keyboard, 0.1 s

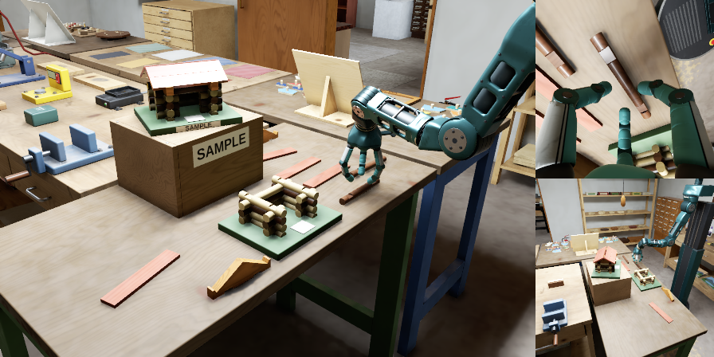R 264 593 1239, 0 100 0, -22 0 -98, 43, tips 0 -30 153, 26 15 153, -26 15 152. Base. Camera 648, 0 44 90, 100 -1 0

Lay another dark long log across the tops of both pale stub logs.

> a1 f9 x1
